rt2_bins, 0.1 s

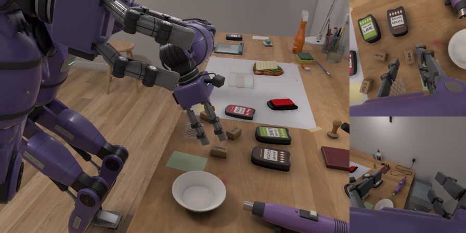R 558 -422 415, 92 21 -32, 22 -98 -1, 128. L 585 -123 81, 47 -3 -88, -8 -100 0, 50. Camera 640 -799 533, -21 83 -52, 97 25 0

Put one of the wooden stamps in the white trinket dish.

0 128 128 128 128 128 128 0 131 127 125 127 130 126 165
